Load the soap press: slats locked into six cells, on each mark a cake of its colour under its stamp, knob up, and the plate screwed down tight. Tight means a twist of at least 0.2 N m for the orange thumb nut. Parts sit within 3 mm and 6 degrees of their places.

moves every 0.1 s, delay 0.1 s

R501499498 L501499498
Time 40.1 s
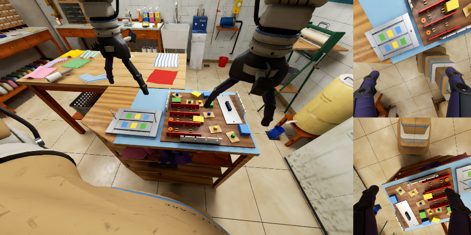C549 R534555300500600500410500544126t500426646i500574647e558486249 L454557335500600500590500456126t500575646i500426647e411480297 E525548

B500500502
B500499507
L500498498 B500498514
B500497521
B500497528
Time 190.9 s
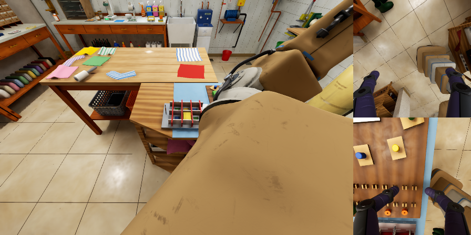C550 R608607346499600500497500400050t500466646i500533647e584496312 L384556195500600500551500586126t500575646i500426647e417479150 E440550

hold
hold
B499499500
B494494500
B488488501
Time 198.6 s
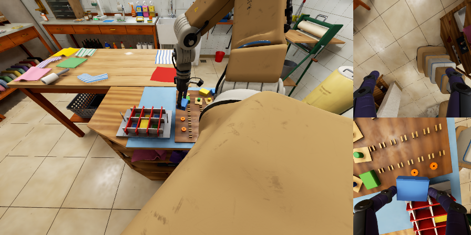C550 R501603359502600500466500406057t500463646i500537647e540492345 L385556195500600500551500586126t500575646i500426647e418479149 E440550

R455498476500504501500e469511509
R464498480500503501500e474511507
R475498486500502501500e483510506
R487498492e492508505
R495498496
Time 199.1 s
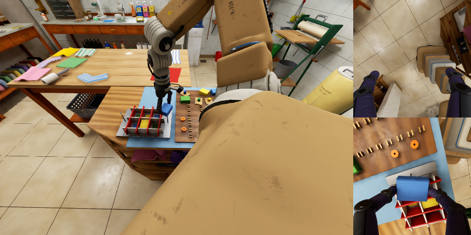C550 R482603349501600500460501408057t500463646i500537647e525498350 L385556195500600500551500586126t500575646i500426647e418479149 E440550

hold
R501498499500500501500
hold
hold
B500499504
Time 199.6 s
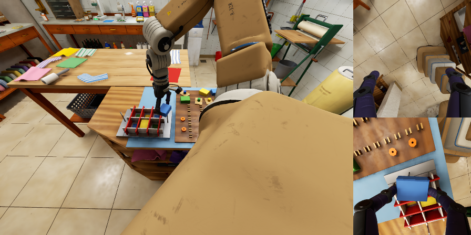C550 R481603349500600500460500408057t500463646i500537647e525499350 L385556195500600500551500586126t500575646i500426647e418479149 E440550

B501497516
B502495532
B504492548
B505490561
B505489568
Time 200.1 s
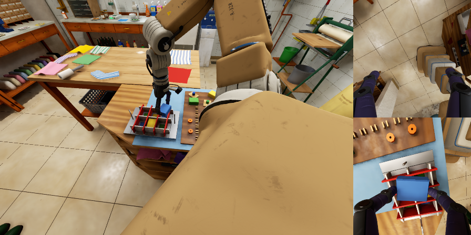C550 R481603349500600500460500408057t500463646i500537647e528499349 L385556195500600500551500586126t500575646i500426647e416479150 E440550

B506488571
B506489567
B505490560
B503492548
B502494532
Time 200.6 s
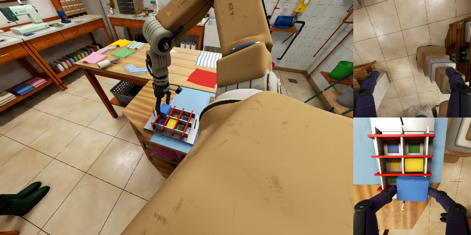C550 R482603349500600500460500408057t500463646i500537647e528499349 L385556195500600500551500586126t500575646i500426647e417479149 E440550

B501497515
hold
hold
hold
R502504500 B500500500
R504512500500501500500
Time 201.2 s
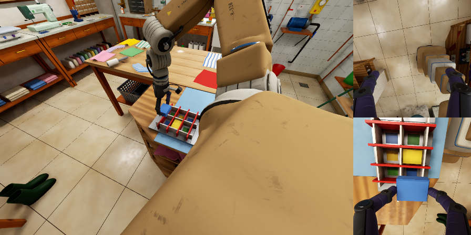C550 R482603349500600500460500408057t500463646i500537647e525499350 L385556195500600500551500586126t500575646i500426647e418479149 E440550

R504523500
R503529500
R502525500
R501518499500501501500
R501508498
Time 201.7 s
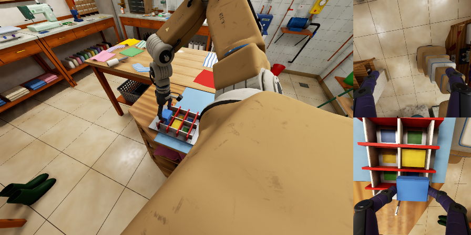C550 R483614349501600500459500409057t500463646i500537647e522505353 L385556195500600500551500586126t500575646i500426647e418479149 E440550

hold
hold
hold
Rt500513498i500481497
R502500499t500510498i500484497
R503502498500499499500t500508499i500488499
